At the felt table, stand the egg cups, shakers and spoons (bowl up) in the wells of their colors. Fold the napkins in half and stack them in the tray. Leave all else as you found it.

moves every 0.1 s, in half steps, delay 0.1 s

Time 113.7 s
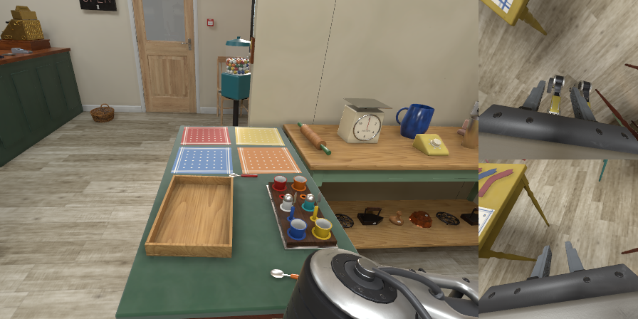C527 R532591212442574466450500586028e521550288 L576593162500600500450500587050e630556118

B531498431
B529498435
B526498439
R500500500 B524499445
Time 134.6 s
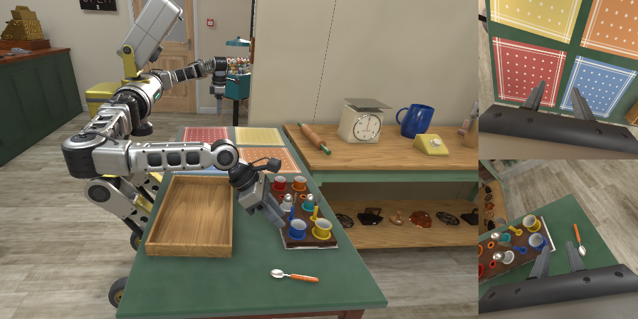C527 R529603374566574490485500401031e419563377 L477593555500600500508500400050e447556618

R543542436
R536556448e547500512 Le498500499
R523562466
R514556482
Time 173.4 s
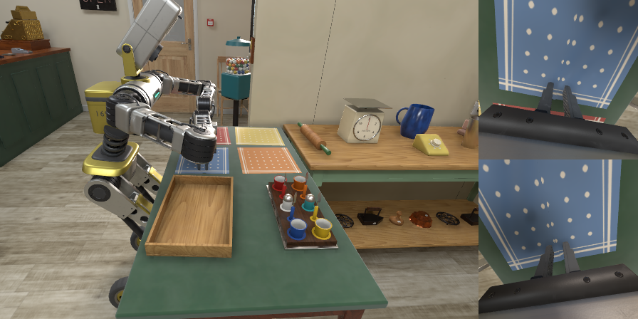C527 R465633487500600500600500506020e473573415 L463633534500600500400500494020e457579606

R500504500499500502495 L499504502500500500495
hold
hold
R499506497
R499506497500500500493 L500504500499500502492
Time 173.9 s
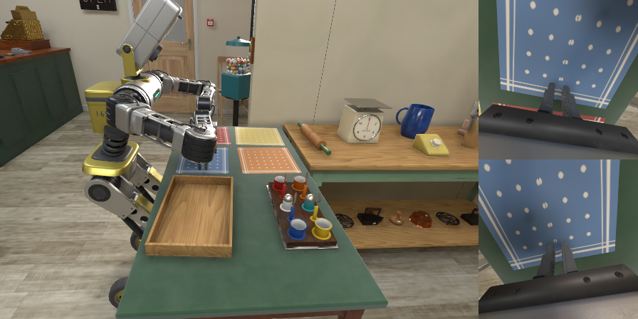C527 R466633487500600500600500506015e473573415 L462633534500600500400500494015e457579606

R500506500500500500493 L500504500502500501492
R500506500500500500495 L500504500502500501495
hold
hold
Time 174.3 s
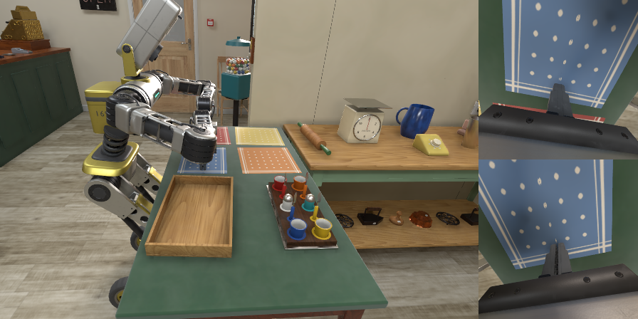C527 R466633487500600500600500506000e473573415 L462633534500600500400500494000e457579606

L500506500
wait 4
R498502499 L500500500
R498496499 L500494500
R498488499 L500486500
R500482500 L500480500498500499500
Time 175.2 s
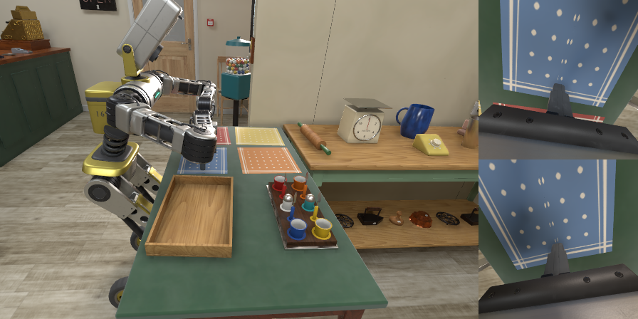C527 R465632487500600500600500506000e473573415 L462632534499600500400499494000e457579606

R500478500 L499480502
R500478500 L499480502
R500480500 L500480500
R500484500499500502500 L501484498
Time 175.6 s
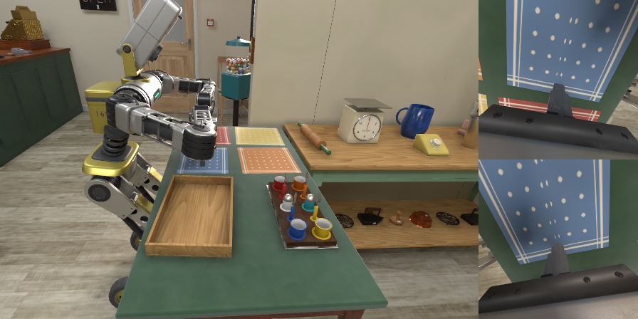C527 R465627487500600500600500506000e473570415 L462627534500600500400500494000e457576607

R500488500 L501488498
R500492500 L500492500
L500496500
hold
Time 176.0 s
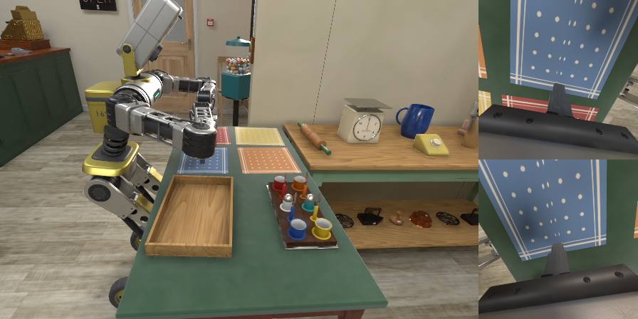C527 R465625487499600500600501506000e473569415 L462625534500600500400500494000e458575606

R500500500
hold
R500500500500500500535 L500500500500500500535
R502504501 L502502501
R502506501498500499540 L502506501500500500540
R502510501499500497540 L502512501501500498540
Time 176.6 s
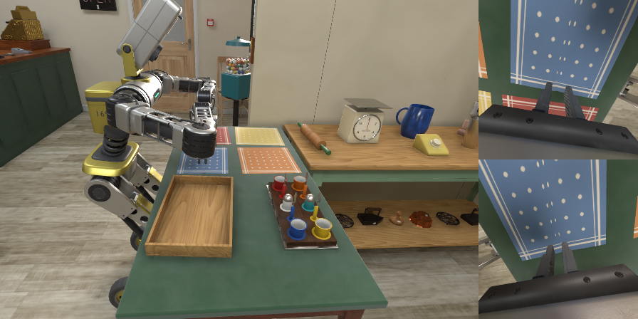C527 R465625487499600500600501506031e473569415 L463625534500600500400500494036e458575606

R504512502501500498540 L502514501501500498536
R503514499500500500515 L503514499
R503514499 L503516499
R500516500 L500516500
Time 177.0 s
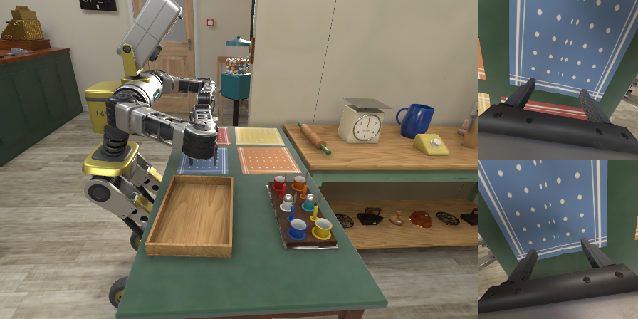C527 R466628487500600500600500506085e474570415 L463628534501600500400501494086e457576606

R499516502 L500514500
R500514500 L500512500
R500510500 L500512500
R498508499 L500508500
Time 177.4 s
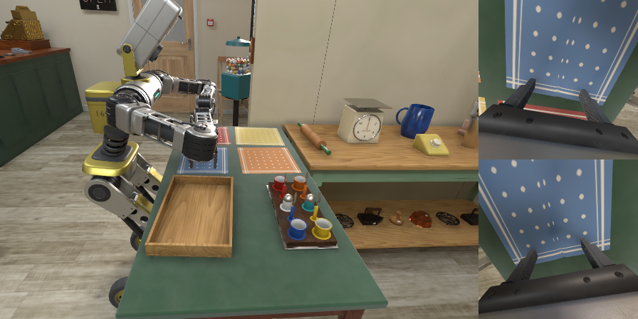C527 R466631487500600499600500506085e473572416 L463631534501600500400501494086e457578606

R500506500 L500506500
hold
hold
hold
